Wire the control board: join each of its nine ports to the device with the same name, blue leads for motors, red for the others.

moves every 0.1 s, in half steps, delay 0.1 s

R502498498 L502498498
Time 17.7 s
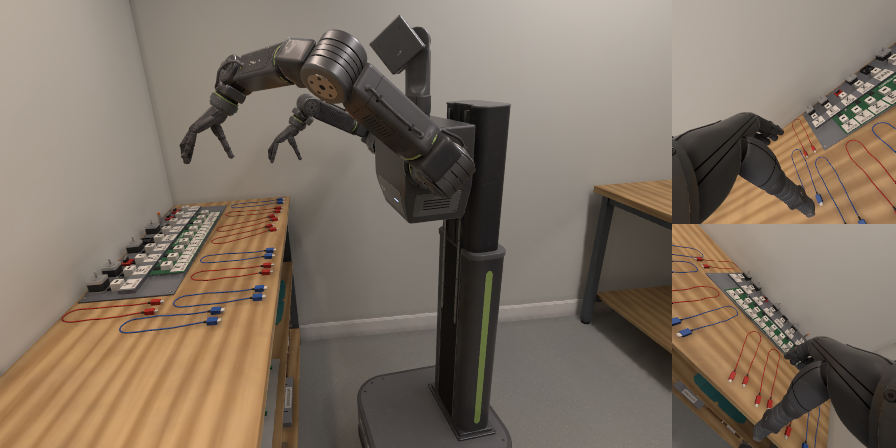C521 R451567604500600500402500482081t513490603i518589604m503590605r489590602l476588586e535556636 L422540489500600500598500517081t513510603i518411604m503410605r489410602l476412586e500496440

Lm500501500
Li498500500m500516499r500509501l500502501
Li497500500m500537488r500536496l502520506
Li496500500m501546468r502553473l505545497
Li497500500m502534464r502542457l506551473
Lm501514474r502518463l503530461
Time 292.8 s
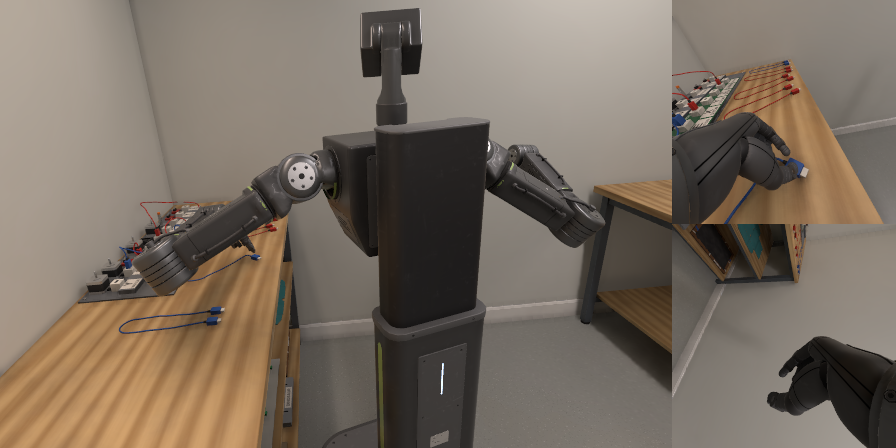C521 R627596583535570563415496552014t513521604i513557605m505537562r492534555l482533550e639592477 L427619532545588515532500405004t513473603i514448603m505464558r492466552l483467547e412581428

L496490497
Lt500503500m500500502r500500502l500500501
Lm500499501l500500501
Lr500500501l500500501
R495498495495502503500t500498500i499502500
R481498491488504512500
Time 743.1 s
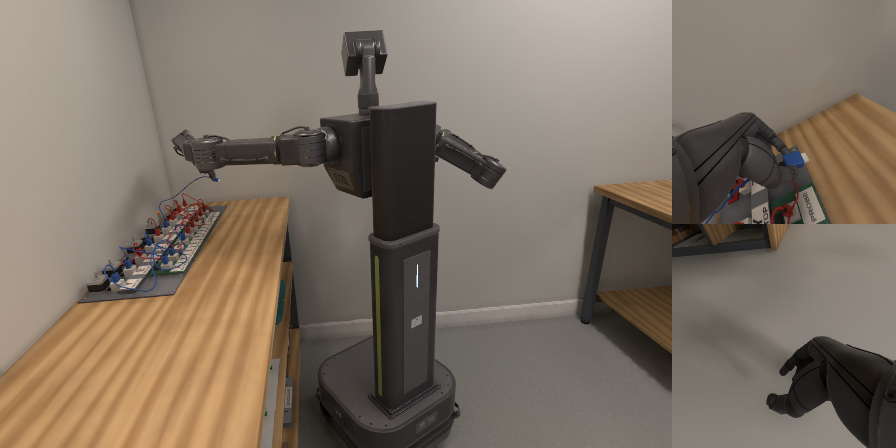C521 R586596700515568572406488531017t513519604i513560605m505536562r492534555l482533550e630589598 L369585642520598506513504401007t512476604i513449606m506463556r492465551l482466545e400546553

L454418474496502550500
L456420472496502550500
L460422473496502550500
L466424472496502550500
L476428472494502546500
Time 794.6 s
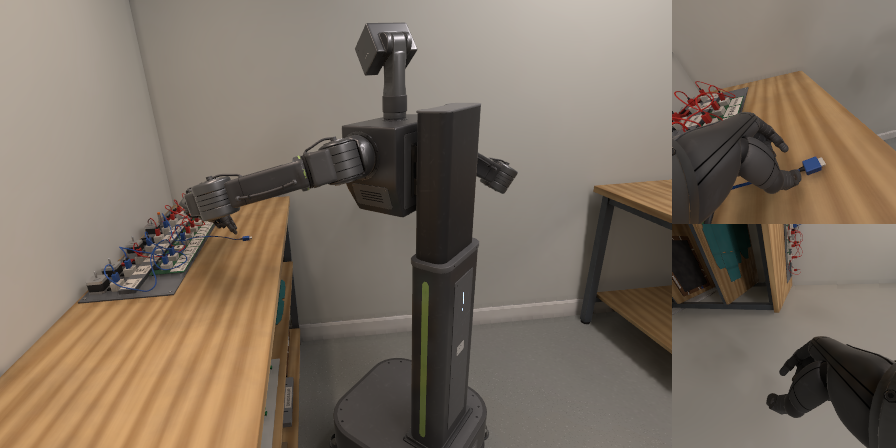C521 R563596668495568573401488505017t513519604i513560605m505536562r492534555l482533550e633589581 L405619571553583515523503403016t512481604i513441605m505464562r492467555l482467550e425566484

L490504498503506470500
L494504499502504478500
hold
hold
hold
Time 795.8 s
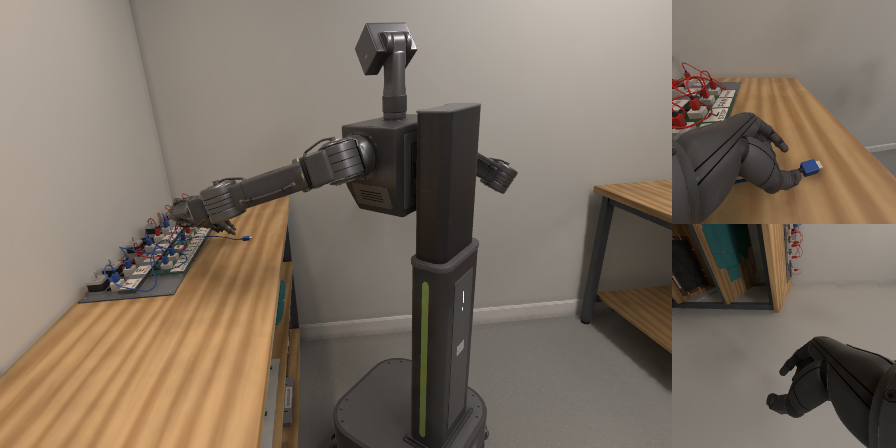C521 R563596668495568573401488505017t513519604i513560605m505536562r492534555l482533550e633589581 L404620572568572513519500402016t512481604i513441605m505464562r492467555l482467550e425569491

L541540507500504498500
L530528503500502500500
L518516501
L508506499
hold
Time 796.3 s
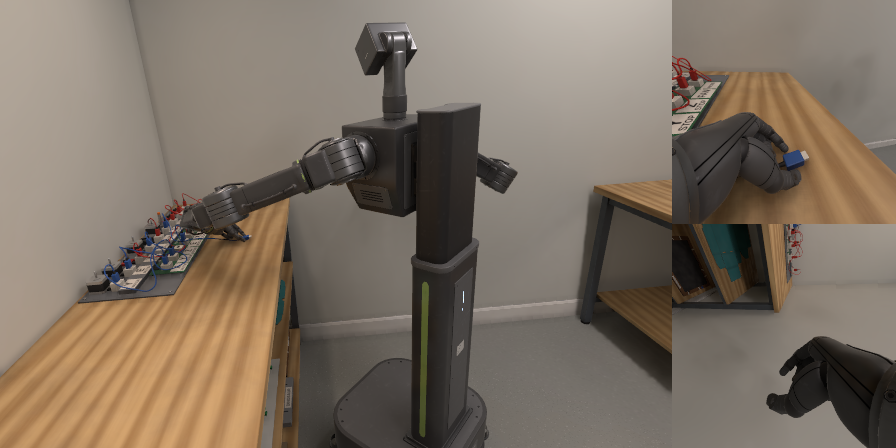C521 R563596668495568573401488505017t513519604i513560605m505536562r492534555l482533550e633589581 L411627573569572512516500401016t512481604i513441605m505464562r492467555l482467550e426573490

hold
hold
L502500498500492500500t500495500i500504500
L503500496500486500500
L503500496500484500500i500504500
Lt500496500i500505500
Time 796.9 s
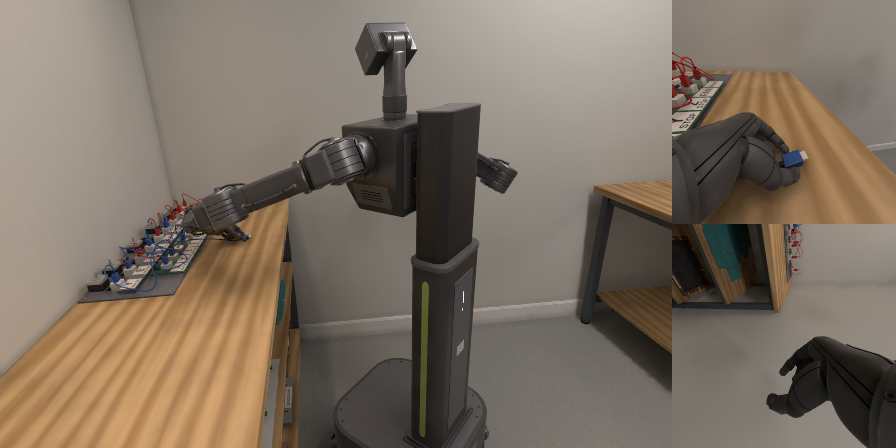C521 R563596668495568573401488505017t513519604i513560605m505536562r492534555l482533550e633589581 L411627573568572514521500402011t513477604i513444605m505464562r492467555l482467550e426573488

hold
Lt499497500i500505500
Lt499499500i500502500
L500496498t500494498i501507498m500500499r500500499
L501472496499502506500t501488497i502512496m500500497r500500497l500500498
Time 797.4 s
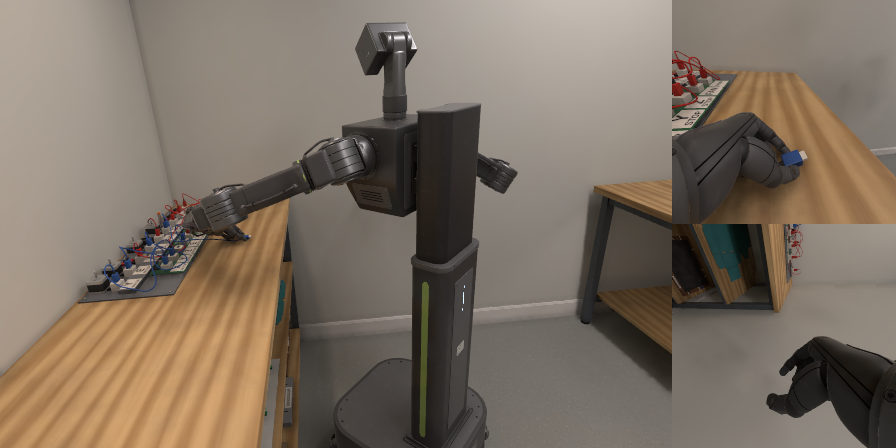C521 R563596668495568573401488505017t513519604i513560605m505536562r492534555l482533550e633589581 L411627573568572517524500403007t513475604i513448606m505464562r492467555l482467550e427573486

L499442494498502512500t501490498i502510497l501500498e490456474
L498408489496502524500t500494499i501506499m500500497
L498390488495502532500m500500497r500500498l500500498
L498394488494502534500t500493498i501507498l500500498
L498410488495502530500t500492498i501508497m500500498r500500498
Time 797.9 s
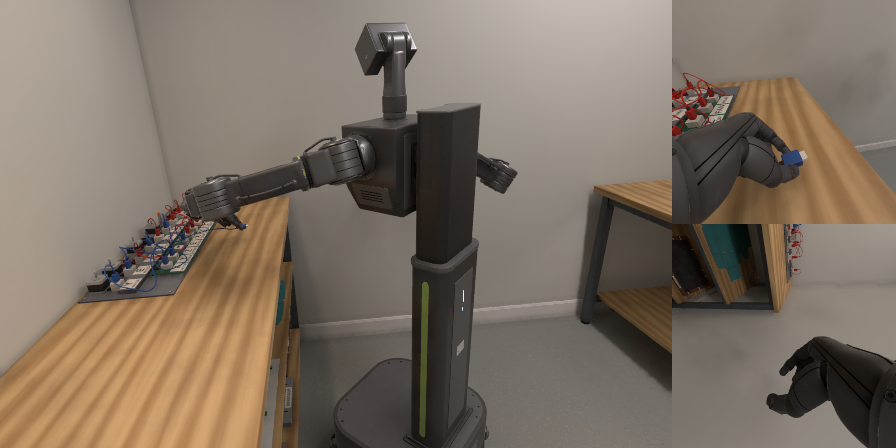C521 R563596668495568573401488505017t513519604i513560605m505536562r492534555l482533550e633589581 L411614572558580514523501403006t513474605i513448606m506463558r492467552l482467547e425564481

L499440492497502520500t501491498i501509497m500500498r500499498l500499498
Lt501490497i501510497m500500498
Lt501489497i501511497m500500498r500499498l500499498
Lt501492498i501508498m500499498
Lt501495499i501505499m500499499r500499499
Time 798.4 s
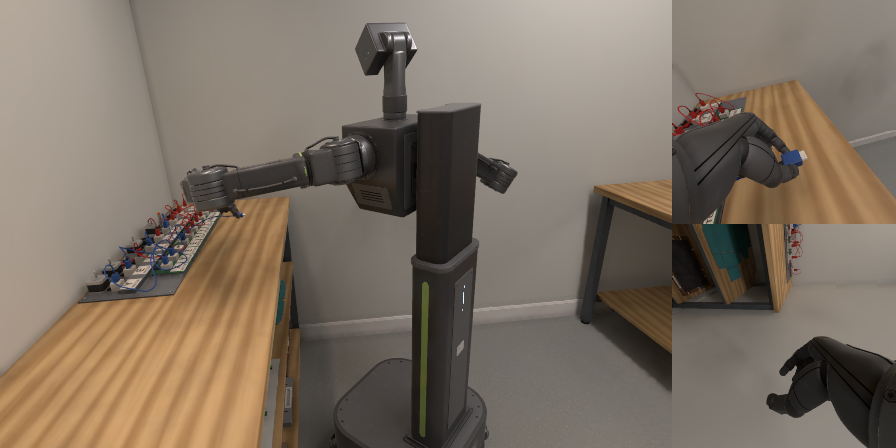C521 R563596668495568573401488505017t513519604i513560605m505536562r492534555l482533550e633589582 L410605570549586512522501402006t513474605i513448606m506463555r492466549l482466544e424557476

Lm500500501r500499500l500500501
L497488495501502506500t501491498i502510497
L491468490499502518500t501489497i502512496m499500500l500499500
L484446485497502532500t501488497i502513496m500499499r499499499e499458484
L481430481493502541500t501488496m500499498l500500499
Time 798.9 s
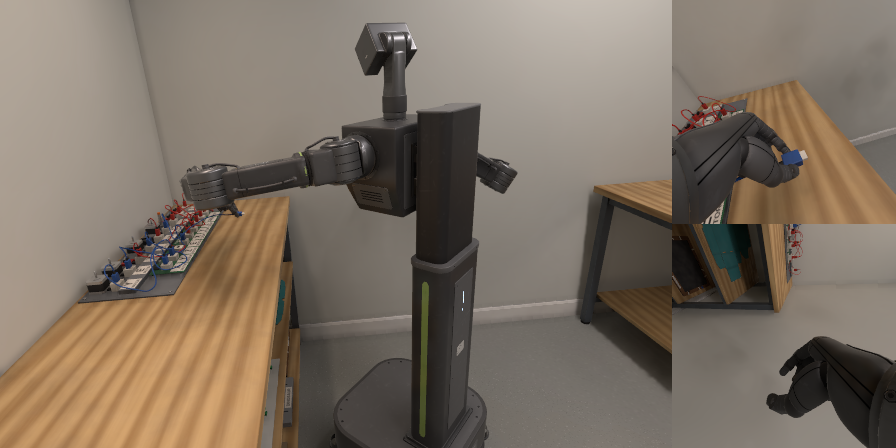C521 R563596668495568573401488505017t513519604i513560605m505536562r492534555l482533550e633589582 L409601569543590511521502402006t513474605i514448606m505462554r492464548l482465544e424554475

L477422478492502547500t501486496i502513496l500500499
L476422476492504549500t501484495i502516494r500500499
L472428475494504550500t501482494i502518493
L468436474494504550500t502480493i503521492
L464448474494504550500t503478491i504522490
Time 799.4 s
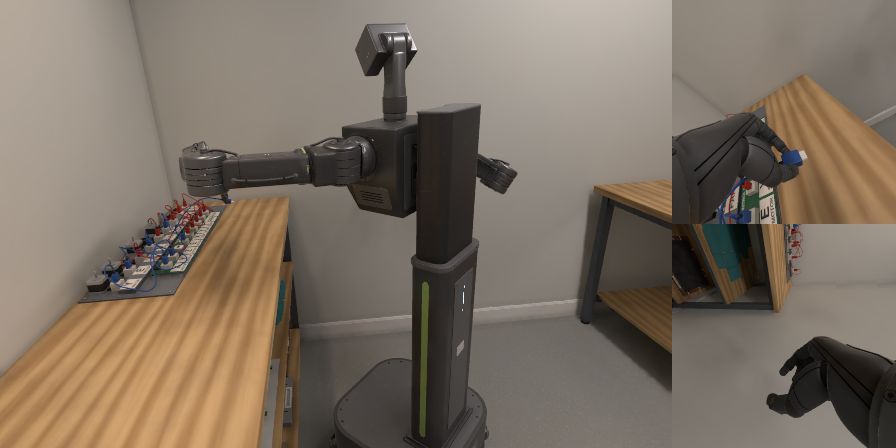C521 R563596668495568573401488505017t513519604i513560605m505536562r492534555l482533550e633589582 L402587565511599506518504402006t512474605i513449606m505462553r491464547l481465543e425545469

L460462471493504552500t502484495i503516494
L454476470493504552500t502488497i502512496
L449488467493504552500
L447498467492504549500e508494477
L445504466492504549500e508496477
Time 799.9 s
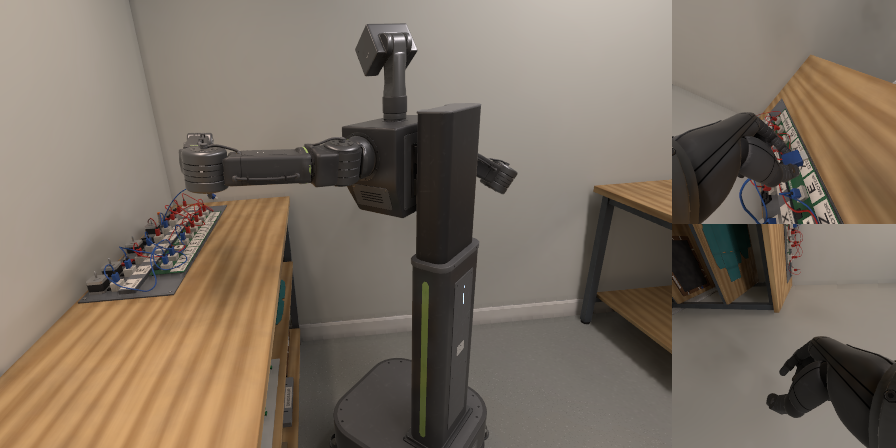C521 R563596668495568573401488505017t513519604i513560605m505536562r492534555l482533550e633589582 L393582560480598502514505401006t513474605i514449606m505462553r491464547l481465543e427543466

L443508466491502551500
L443514466493502552500
L443520466493502552500
L444528468494504550500
L448538473492504547500t501486495
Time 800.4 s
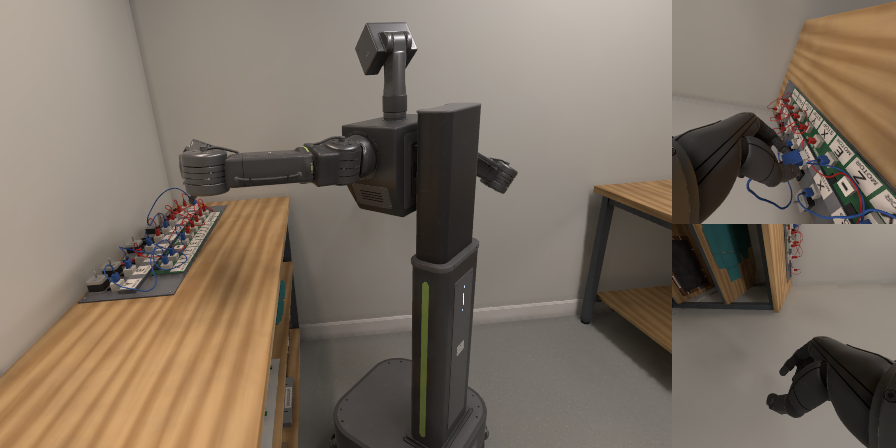C521 R563596668495568573401488505017t513519604i513560605m505536562r492534555l482533550e633589581 L380585553448585498510504401006t513474605i514449606m505462553r491464547l481465543e428544461

L453550478492504545500t502486495
L456560483493504541500t502484494i502515494
L460566487495504540500t502482494i502518493
L463574490496502536500t502480493i503520492
L469582491497502532500t503478491i504522490
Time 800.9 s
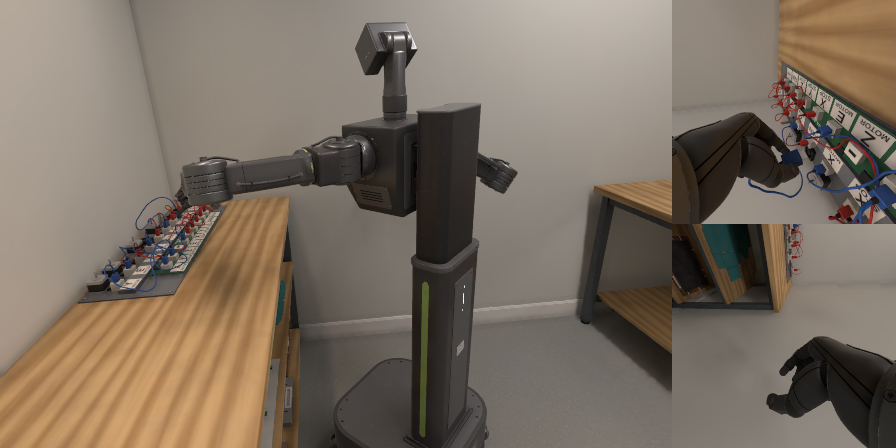C521 R563596668495568573401488505017t513519604i513560605m505536562r492534555l482533550e633589582 L370595549425566496507502400006t513474604i513449606m505462553r491464547l481465543e429549459

L477582492498502526500t503475490i504524489
L488576496
L496558497t504479492i502521491
L500536498t503486496i501514495
L502518498t503488496i502511496
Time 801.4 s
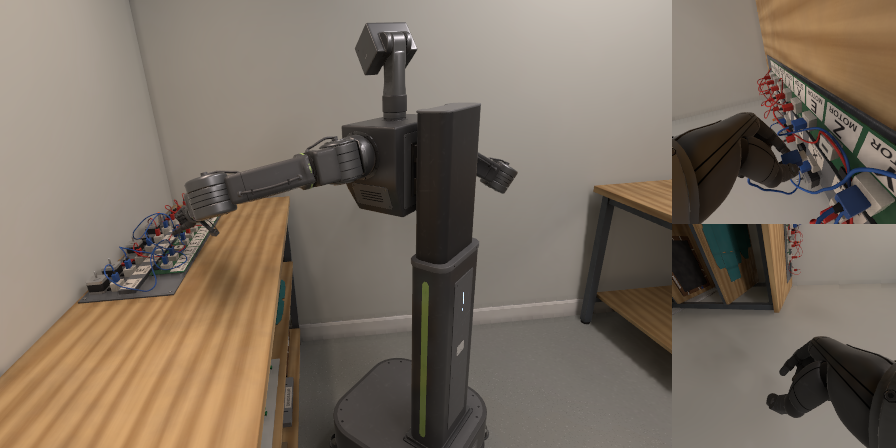C521 R563596668495568573401488505017t513519604i513560605m505536562r492534555l482533550e633589582 L366609548417556496506502400006t513474604i513449606m505462553r491464547l481465543e428558462

Lt501488496
Li502512496
hold
L500498500
hold
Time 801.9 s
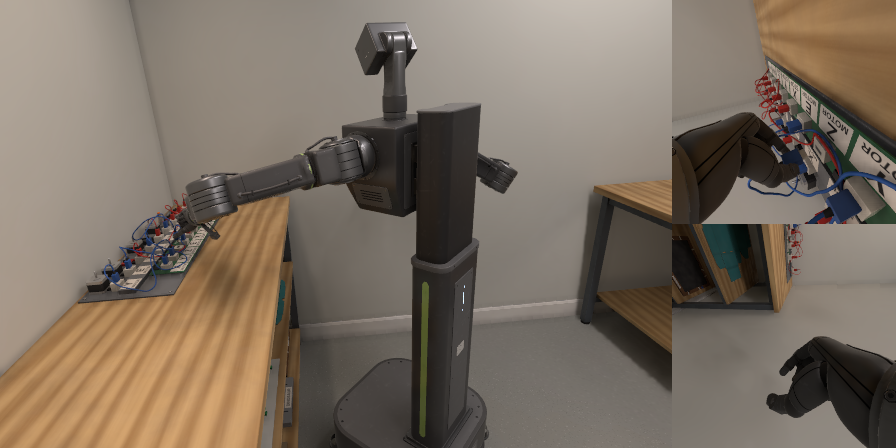C521 R563596668495568573401488505017t513519604i513560605m505536562r492534555l482533550e633589581 L366611548417555496506502400006t514474604i513448606m505462553r491464547l481465543e428559462

L500498500500500502500
L498504498499500508500
L498510498498502514500
L498516498
L500518498
L500516498e499506504
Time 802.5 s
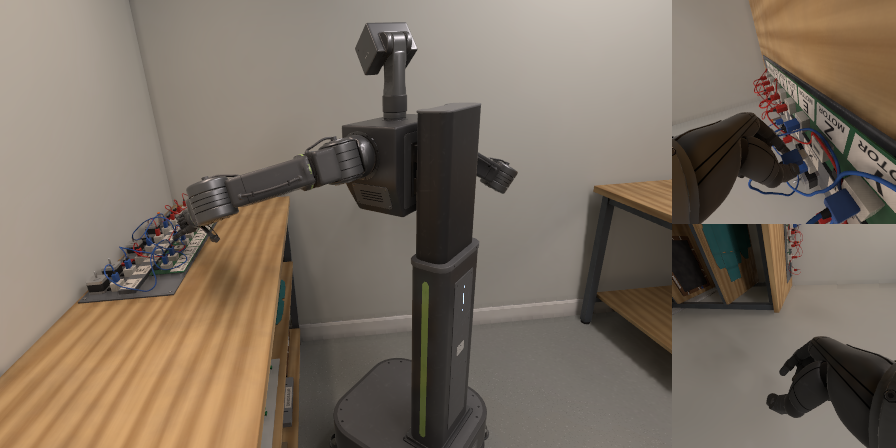C521 R563596668495568573401488505017t513519604i513560605m505536562r492534555l482533550e633589582 L365612548414551496505501400006t514474604i513448606m505462553r491464547l481465543e428561463

L502514498e499504504
Lt499488497e497498506
L502506500
hold
hold
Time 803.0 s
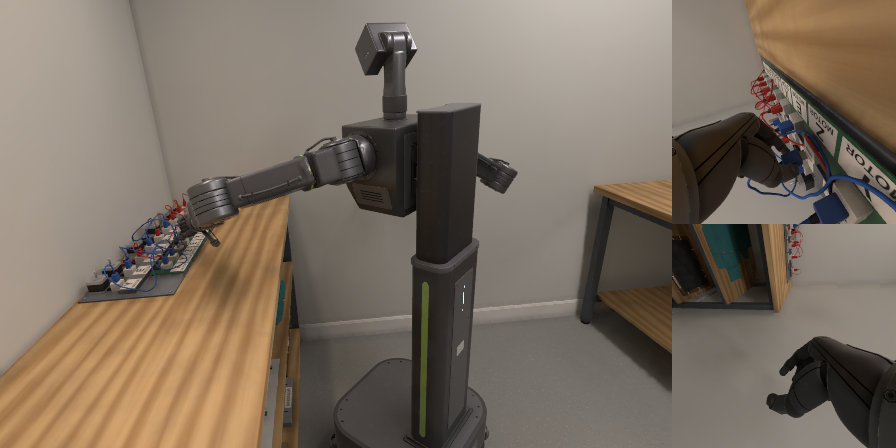C521 R563596668495568573401488505017t513519604i513560605m505536562r492534555l482533550e633589582 L365615548414550496505501400006t513474605i513448606m505462553r491464547l481465543e428561463

hold
hold
L502500498504496501500
L504500499506492499500
L504502499506492499500
L504502499
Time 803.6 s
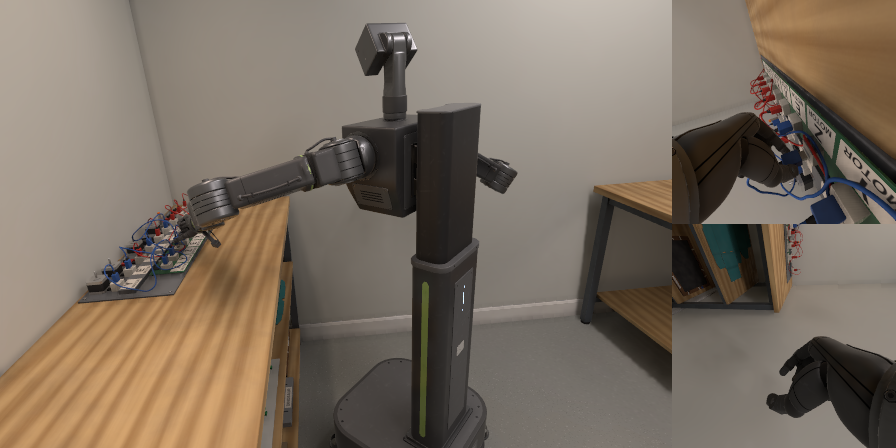C521 R563596668495568573401488505017t513519604i513560605m505536562r492534555l482533550e633589582 L365615548414550496506502400006t512474605i513448606m505462553r491464547l481465543e428562464

hold
L502500498
hold
hold
Lt502488496
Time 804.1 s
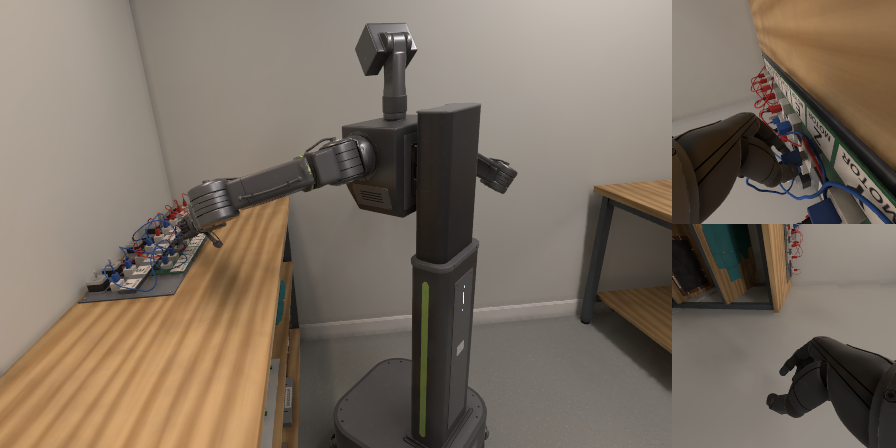C521 R563596668495568573401488505017t513519604i513560605m505536562r492534555l482533550e633589582 L365616548414551495509504400006t512474605i513448606m505462553r491464547l481465543e428562464

hold
hold
L502500498502500498500
L502498498505500495500
L502500498
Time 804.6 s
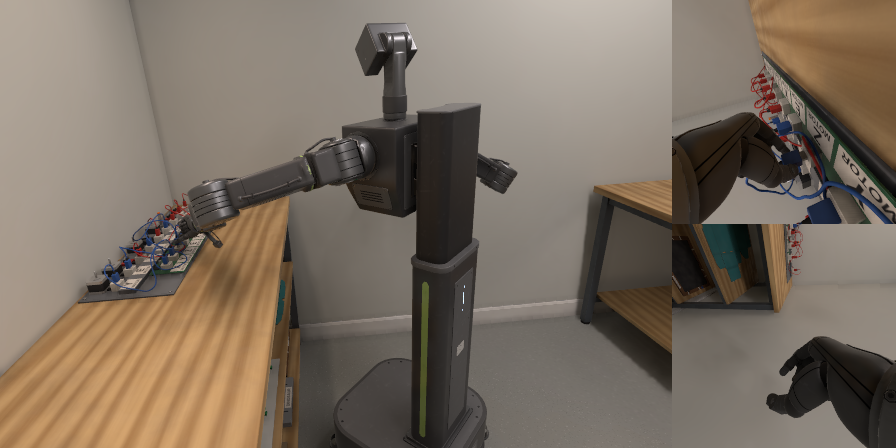C521 R563596668495568573401488505017t513519604i513560605m505536562r492534555l482533550e633589582 L366616548414551495509504400006t512474604i513448606m505462553r491464547l481465543e428562464

hold
L502502498502504498500
L502502498500508500500
L500504498500504500500
L500504500500496500500
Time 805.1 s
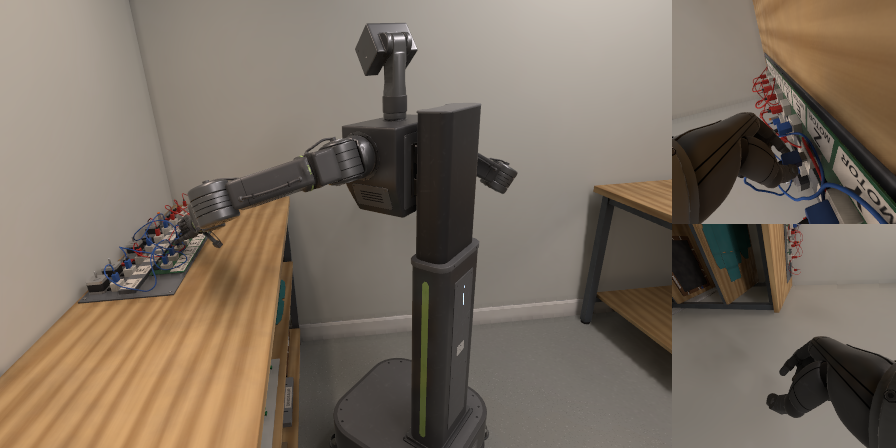C521 R563596668495568573401488505017t513519604i513560605m505536562r492534555l482533550e633589582 L366616548415553497507506400006t512474604i513448606m505462553r491464547l481465543e428562463

L500504500500488500500t503485495i502515495
L502502500500486500500t504483495i503517494
L502502500500492500500t504481494i503519493
L500502498500500500500t505479492i504521491
L500502498500504500500t505477491i505524490
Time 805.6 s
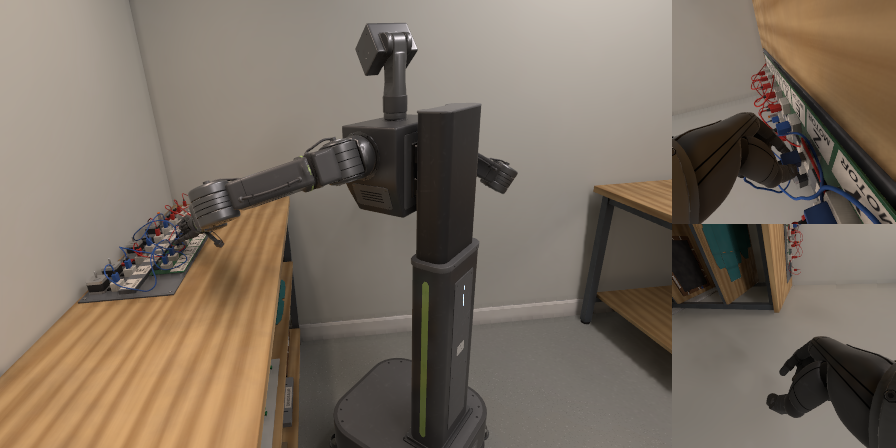C521 R563596668495568573401488505017t513519604i513560605m505536562r492534555l482533550e633589582 L366617549415553493512506401005t511473604i513448606m505462553r491464547l481465543e428563464

Lt506476490i505524489
hold
hold
L498498498503504494500
L498496498504506490500
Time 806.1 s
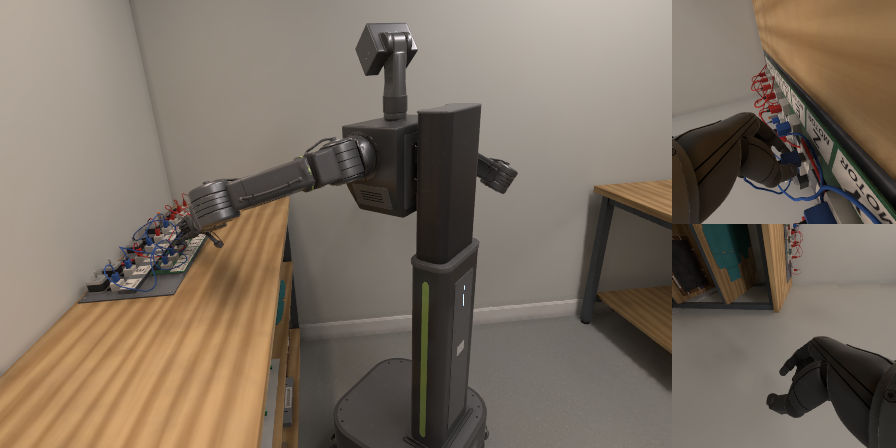C521 R563596668495568573401488505017t513519604i513560605m505536562r492534555l482533550e633589582 L366617549415553495510506401005t511473604i513448606m505462553r491464547l481465543e428563464

L498494498504506490500
L500496498
L502498498502504498500t505479492i504521491
L502500498502506500500t504486495i503514495
L502500498500508500500t504489496i502512496
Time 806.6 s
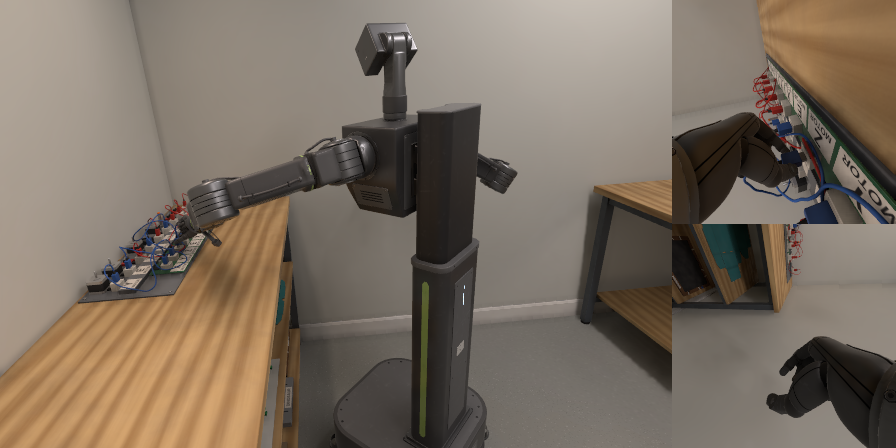C521 R563596668495568573401488505017t513519604i513560605m505536562r492534555l482533550e633589582 L366616548417556498507507401005t512473604i513449606m505462553r491464547l481465543e428562463

L500502498500508500500t504486495i502514495
L500502498500500500500t504483495i502517494
L500502500500490500500t504481493i503519493
L500502500500492500500t505478492i504521492
L502504500500498500500t505476491i505523490
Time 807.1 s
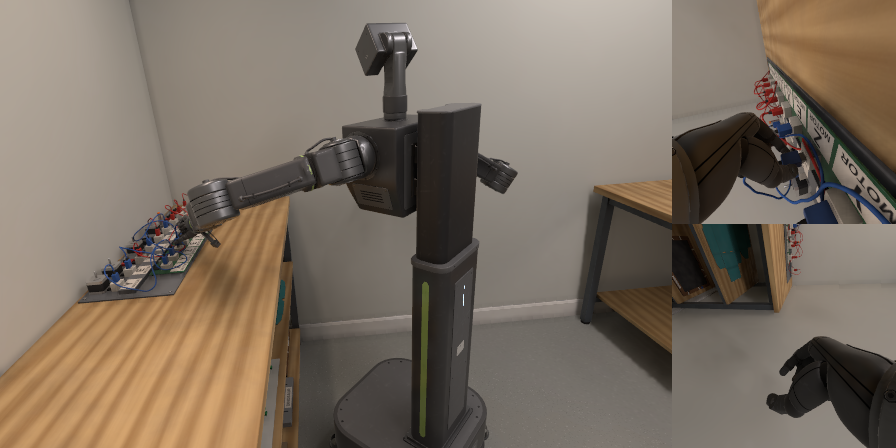C521 R563596668495568573401488505017t513519604i513560605m505536562r492534555l482533550e633589582 L366616548417556499506507400006t512474604i513449606m505462553r491464547l481465543e428562463

Lt505475490i505524489
hold
hold
hold
L500502498502502498500t507468484i507531483
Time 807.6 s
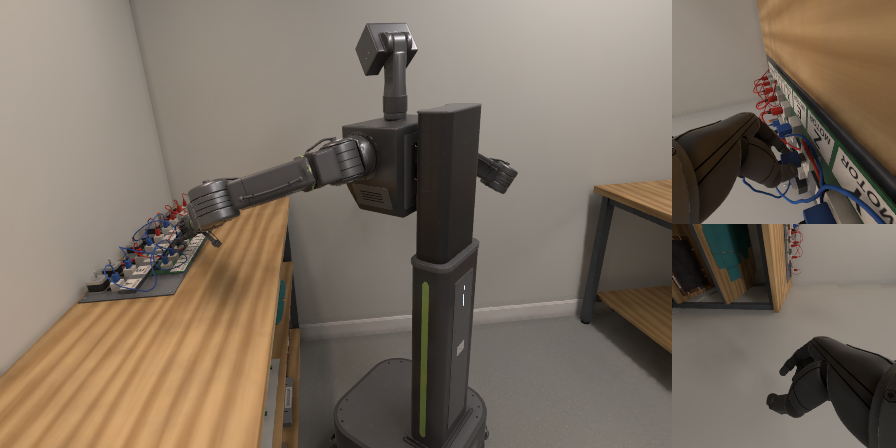C521 R563596668495568573401488505017t513519604i513560605m505536562r492534555l482533550e633589582 L366617549417556499506507400005t511473604i513449606m505462553r491464547l481465543e429562463

L500504498504502499500t507466483i507532482
L498504498506500499500i507533481
L500506498506496499500t508466482
L500506498506488499500
L500508498506482499500
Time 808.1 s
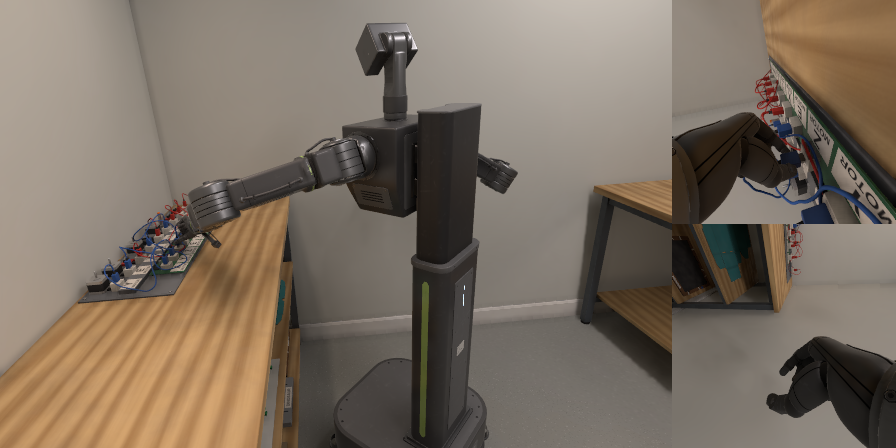C521 R563596668495568573401488505017t513519604i513560605m505536562r492534555l482533550e633589582 L366617549417556501506510401005t511473604i513449606m505462553r491464547l481465543e429563462

L500508498506486499500
L500508498506494501500
hold
hold
L498508498
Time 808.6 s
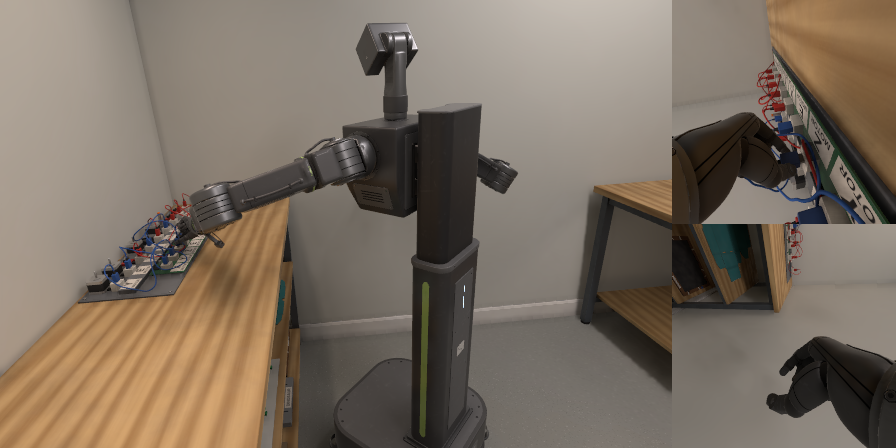C521 R563596668495568573401488505017t513519604i513560605m505536562r492534555l482533550e633589582 L366617548417556497513514402004t510472604i513449606m505462553r491464547l481465543e429565463

hold
hold
L499508496502502498500
L499510496t510467482
L497512495506498499500
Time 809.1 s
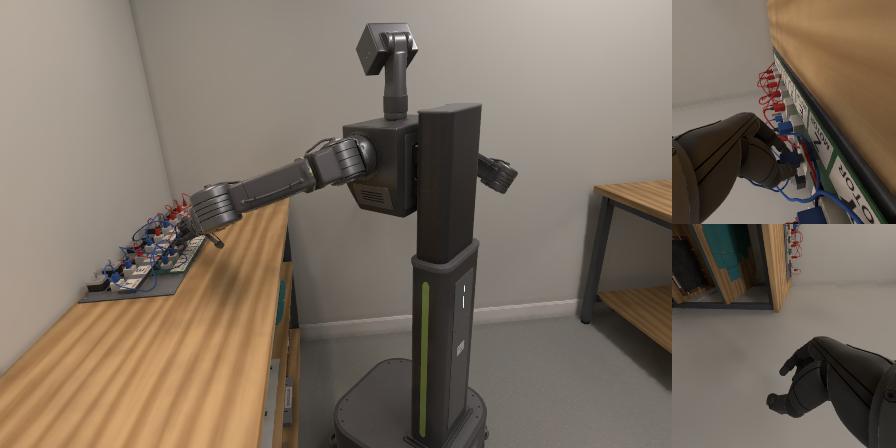C521 R563596668495568573401488505017t513519604i513560605m505536562r492534555l482533550e633589582 L366617548417556498512515402004t510472604i513448606m505462553r491464547l481465543e429565462

L497512495508494499500
L497514495508494499500
L499516496508498499500t511468483
L499516496508498499500
L497516495506498499500
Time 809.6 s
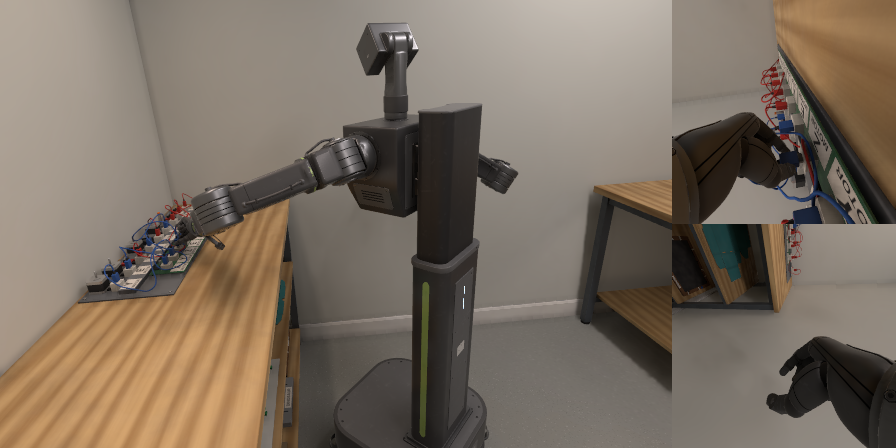C521 R564596668495568573401488505017t513519604i513560605m505536562r492534555l482533550e633589582 L366617548417556499514519403004t510472604i513448606m505462553r491464547l481465543e430566462

L497516495504496499500
hold
hold
L496516497500500498500t513468483i508533481
hold
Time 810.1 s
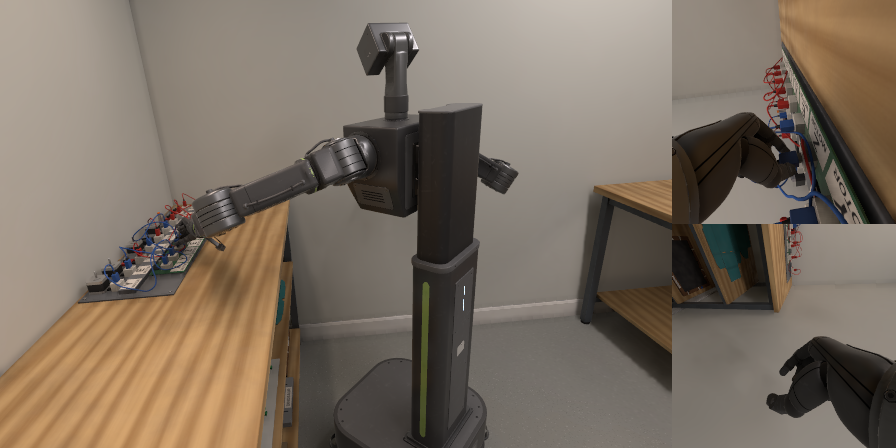C521 R564596668495568573401488505017t513519604i513560605m505536562r492534555l482533550e633589582 L366618548417555500515523404004t510471604i513448606m505462553r491464547l481465543e430567462

hold
hold
L496516499494502497500
L498516500490504496500
L498516502488506498500t507468483i508534480
